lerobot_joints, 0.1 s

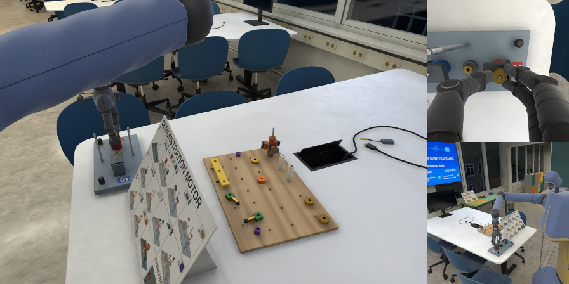R joints 97 15 -103 102 -77 4 131, 701 68 98, 1 0 -100, 70 72 1, 16, tips 0 -19 176, 15 19 177, -15 19 177. Torso joints 620. Base. Camera 123 -710 650, 71 42 -56, 51 -86 -1
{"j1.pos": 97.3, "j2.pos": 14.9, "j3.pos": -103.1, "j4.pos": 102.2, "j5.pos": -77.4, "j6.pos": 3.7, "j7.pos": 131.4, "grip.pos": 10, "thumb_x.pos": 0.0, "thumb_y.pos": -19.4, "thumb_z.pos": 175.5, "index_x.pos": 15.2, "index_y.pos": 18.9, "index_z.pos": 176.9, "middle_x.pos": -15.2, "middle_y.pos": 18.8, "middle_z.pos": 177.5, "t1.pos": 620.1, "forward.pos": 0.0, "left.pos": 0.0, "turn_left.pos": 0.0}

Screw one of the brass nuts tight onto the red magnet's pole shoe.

{"j1.pos": 96.8, "j2.pos": 14.7, "j3.pos": -102.6, "j4.pos": 101.7, "j5.pos": -78.0, "j6.pos": 4.0, "j7.pos": 154.1, "grip.pos": 2, "thumb_x.pos": 0.0, "thumb_y.pos": -16.9, "thumb_z.pos": 174.5, "index_x.pos": 15.2, "index_y.pos": 17.4, "index_z.pos": 176.4, "middle_x.pos": -15.2, "middle_y.pos": 16.8, "middle_z.pos": 176.5, "t1.pos": 622.3, "forward.pos": 0.1, "left.pos": -0.1, "turn_left.pos": 0.0}
